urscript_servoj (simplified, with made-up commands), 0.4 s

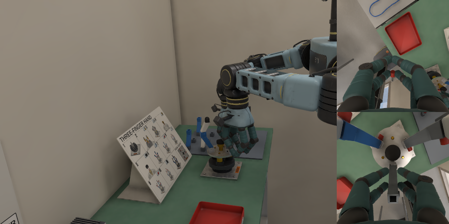R joints 73 43 -88 113 75 -87 -159, 414 -129 175, 1 -1 -100, -65 -76 0, 16, tips 19 -15 131, 19 17 131, -19 18 131, -19 -18 131. L joints 100 71 -96 127 -85 91 15, 382 250 290, 0 0 -100, 75 -66 0, 0, tips 19 3 130, 19 -7 131, -19 -11 131, -19 11 131. Torso joints 845. Base. Camera 396 1074 674, 21 -93 -29, -98 -19 -10
right: servoj([1.2820, 0.7520, -1.5315, 1.9740, 1.3012, -1.5143, -2.7816])
right: rq_move(218)
right: set_thumb([0.019, -0.015, 0.131])
right: set_index([0.019, 0.017, 0.131])
right: set_middle([-0.019, 0.018, 0.131])
right: set_ring([-0.019, -0.018, 0.131])
left: servoj([1.7508, 1.2340, -1.6670, 2.2131, -1.4788, 1.5933, 0.2577])
left: rq_move(255)
left: set_thumb([0.019, 0.003, 0.130])
left: set_index([0.019, -0.007, 0.131])
left: set_middle([-0.019, -0.011, 0.131])
left: set_ring([-0.019, 0.011, 0.131])
set_torso([0.845])
set_base([0.000, 0.000, 0.0000])

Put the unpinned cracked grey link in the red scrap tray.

right: rq_move(251)
right: set_thumb([0.019, -0.008, 0.128])
right: set_index([0.019, 0.005, 0.127])
right: set_middle([-0.019, 0.006, 0.127])
right: set_ring([-0.019, -0.006, 0.127])
left: rq_move(254)
left: set_thumb([0.019, -0.008, 0.124])
left: set_index([0.019, 0.011, 0.121])
left: set_middle([-0.019, 0.008, 0.121])
left: set_ring([-0.019, -0.008, 0.121])
set_base([0.000, 0.000, -0.0003])
